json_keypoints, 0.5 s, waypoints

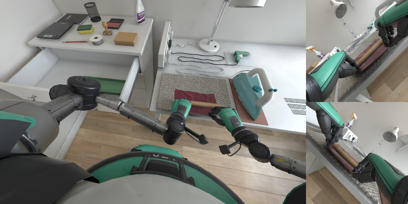R 373 -240 40, 48 18 -86, 80 30 51, 0, tips 15 38 125, 21 49 125, 4 49 126, -13 47 122, -28 49 109. L 371 -91 50, 38 -9 -92, -88 26 -39, 0, tips 9 -57 121, 20 -47 125, 4 -67 124, -12 -53 122, -28 -54 109. Base. Camera 126 12 533, 48 10 -87, 17 -99 -2
{"right": {"points": [315.4, -262.1, 142.9, 364.8, -243.0, 34.8, 380.9, -237.0, 45.0], "thumb": [14.6, 37.7, 125.2], "index": [21.3, 49.2, 125.2], "middle": [3.8, 49.2, 125.7], "ring": [-12.8, 47.0, 121.9], "little": [-27.7, 49.0, 108.7]}, "left": {"points": [326.0, -80.7, 160.3, 362.6, -88.7, 45.8, 380.2, -93.9, 53.6], "thumb": [9.2, -56.7, 120.5], "index": [20.4, -47.3, 124.6], "middle": [3.8, -66.8, 124.3], "ring": [-12.2, -52.6, 121.8], "little": [-27.8, -54.4, 109.2]}, "base": [0.0, 0.0, 0.000]}

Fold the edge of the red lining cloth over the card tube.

{"right": {"points": [336.4, -257.6, 160.1, 370.2, -243.8, 45.4, 387.6, -237.3, 53.1], "thumb": [18.6, 71.2, 110.0], "index": [19.2, 31.1, 117.2], "middle": [4.8, 41.3, 121.2], "ring": [-12.7, 46.8, 121.9]}, "left": {"points": [326.0, -80.4, 160.5, 362.5, -88.5, 46.0, 380.2, -93.7, 53.8], "thumb": [18.5, -76.4, 109.9], "index": [19.1, -32.7, 117.5], "middle": [4.3, -60.8, 122.3], "ring": [-12.2, -53.2, 121.8], "little": [-27.8, -55.0, 109.2]}, "base": [0.0, 0.1, 0.000]}
